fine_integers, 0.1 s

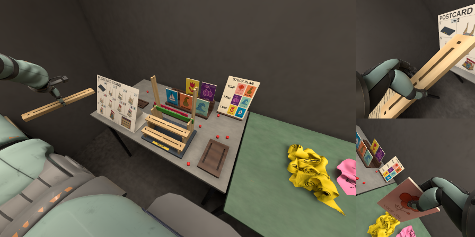R 455 -339 495, 16 6 -99, 95 25 17, 3, tips 13 31 105, 21 46 106, 6 47 106. L 231 759 310, 0 1 -100, -21 -98 -1, 42, tips 13 -12 105, 20 -67 105, 5 -66 105. Base. Head 28 44. Camera 94 26 661, 60 34 -73, 47 -88 -3
45507,-33931,49508,18558,24100,2169,309,1314,3059,10484,2062,4585,10597,586,4670,10554,23095,75896,30987,-31154,3384,30,4178,1280,-1215,10454,1961,-6660,10546,542,-6645,10538,0,0,0,4883,7722

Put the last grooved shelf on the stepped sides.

44826,-32551,50150,18470,24026,2079,0,1357,3488,10373,2004,4353,10522,567,4489,10482,22509,77038,30280,-31265,3394,-87,2678,1302,-2229,10351,1917,-6185,10509,529,-6172,10436,-1140,2120,359,4874,7721
